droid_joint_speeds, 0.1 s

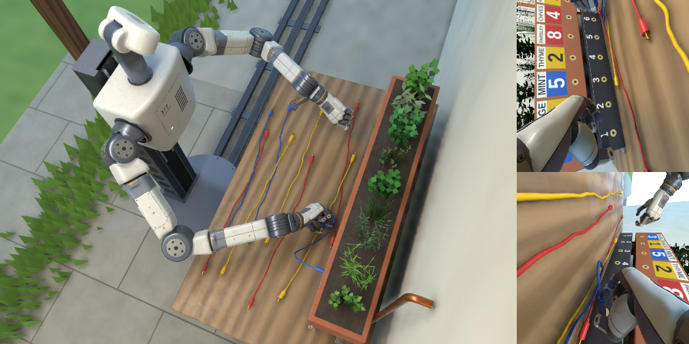R joints 50 31 -56 77 71 -35 -81, 712 -110 34, 75 1 -67, -1 100 0, 3, tips 17 33 107, 18 57 109, 6 45 63, -10 42 56, -22 42 51. L joints 34 46 -37 105 24 -55 -23, 649 296 90, 57 48 -67, -65 76 0, 16, tips 17 -25 107, 17 -69 108, 6 -43 74, -10 -40 66, -21 -39 60. Torso joints 662. Base. Camera 799 -553 1422, -26 35 -90, 91 40 -10

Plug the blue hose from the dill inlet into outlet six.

[0.03, -0.03, 0.00, -0.06, 0.04, -0.01, -0.05, 1.00, 0.000, 0.000, 0.000, 0.000, 0.000, 0.000, 0.000, 0.000, 0.000, 0.000, 0.000, 0.000, 0.000, 0.000, 0.000, 0.00, 0.00, 0.00, 0.01, 0.00, 0.00, 0.00, 0.83, 0.000, 0.000, 0.000, 0.000, 0.000, 0.000, 0.000, 0.000, 0.000, 0.000, 0.000, 0.000, 0.000, 0.000, 0.000, 0.000, 0.000, 0.000, 0.00]
